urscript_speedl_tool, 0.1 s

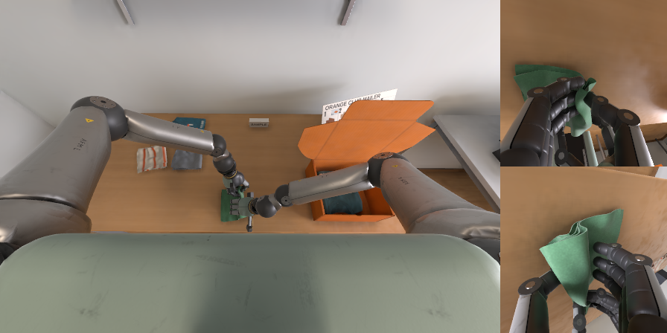R -54 770 220, -48 85 23, -88 -46 -14, 25, tips 0 -21 144, 23 22 146, 0 21 146, -23 20 147. L -48 746 294, 21 97 -11, 98 -20 7, 3, tips 0 9 143, 23 -8 145, 0 -13 146, -23 -8 145. Base. Head 0 60. Camera 1620, 0 87 49, 100 0 0

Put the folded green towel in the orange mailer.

speedl(in_tool([0.002, -0.017, -0.004, 0.00, 0.00, 0.00]), a=5) # right
rq_move(219) # right
set_thumb([0.000, 0.019, -0.001]) # right
set_index([0.000, -0.020, 0.000]) # right
set_middle([0.000, -0.010, 0.000]) # right
set_ring([0.000, -0.013, 0.000]) # right
speedl(in_tool([0.000, 0.000, 0.000, 0.00, 0.00, 0.00]), a=5) # left
rq_move(255) # left
set_thumb([0.000, 0.000, 0.000]) # left
set_index([0.000, 0.000, 0.000]) # left
set_middle([0.000, 0.000, 0.000]) # left
set_ring([0.000, 0.000, 0.000]) # left
set_base([0.000, 0.000, 0.00])
set_head([0.00, 0.00])
